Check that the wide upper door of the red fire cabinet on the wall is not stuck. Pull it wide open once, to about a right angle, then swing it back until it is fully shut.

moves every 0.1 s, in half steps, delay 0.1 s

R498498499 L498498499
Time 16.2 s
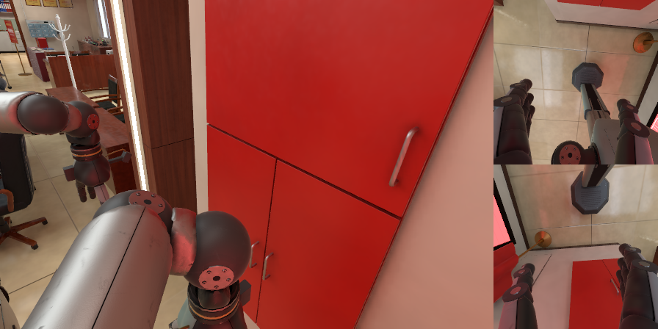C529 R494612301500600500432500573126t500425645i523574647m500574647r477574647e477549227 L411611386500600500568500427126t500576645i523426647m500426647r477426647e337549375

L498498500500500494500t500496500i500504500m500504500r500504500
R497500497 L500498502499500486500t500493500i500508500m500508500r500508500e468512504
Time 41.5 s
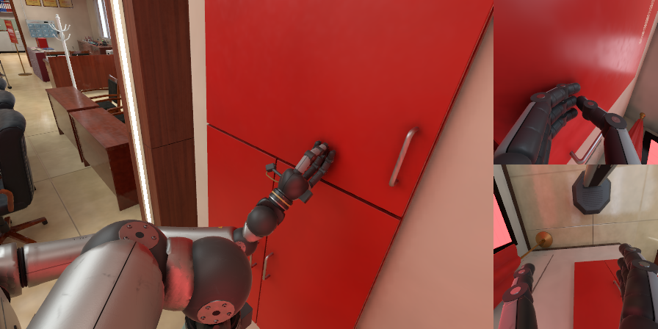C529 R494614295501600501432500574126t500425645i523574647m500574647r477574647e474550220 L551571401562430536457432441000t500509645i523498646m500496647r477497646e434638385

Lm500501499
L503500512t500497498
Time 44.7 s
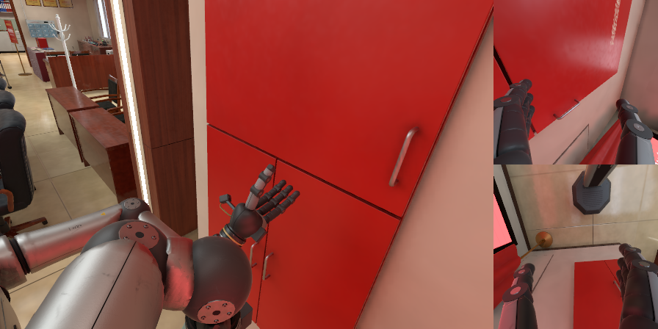C529 R494615295501600501432500574126t500425645i523574647m500574647r477574647e473550220 L521581378561430537457432441126t500575645i523426646m500426646r477426646e423628399

hold
hold
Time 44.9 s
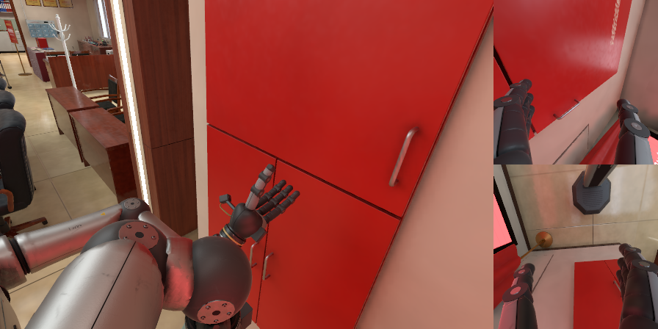C529 R494615295501600501432500574126t500425645i523574647m500574647r477574647e473550220 L521581378561430537457432441126t500576645i523426646m500426647r477426646e423628399

hold
hold
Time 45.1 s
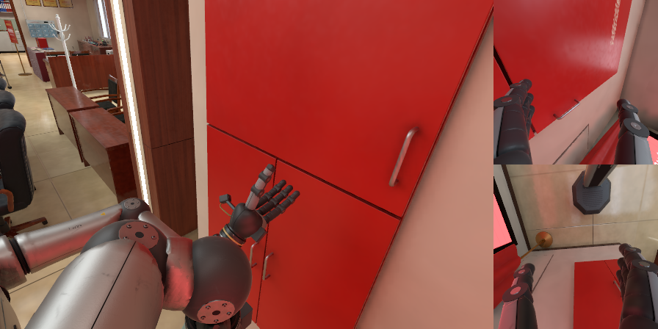C529 R494615295501600501432500574126t500425645i523574647m500574647r477574647e473550220 L521581378561430537457432441126t500576645i523426646m500426647r477426646e423628399

hold
hold
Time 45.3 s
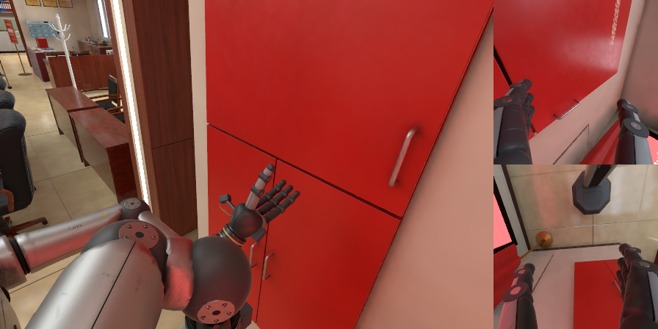C529 R494615295501600501432500574126t500425645i523574647m500574647r477574647e473550220 L521581378561430537457432441126t500576645i523426646m500426647r477426646e423628399

hold
hold
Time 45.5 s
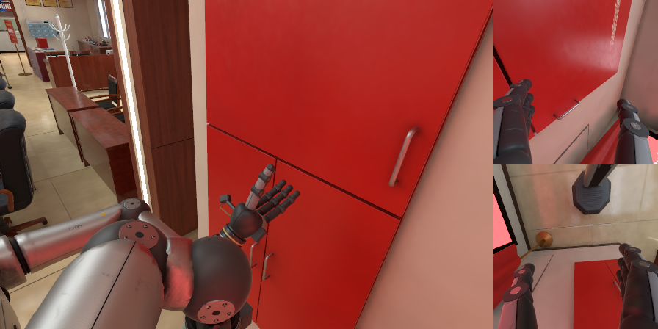C529 R494615295501600501432500574126t500425645i523574647m500574647r477574647e473550220 L521581378561430537457432441126t500576645i523426646m500426647r477426646e423628399

done
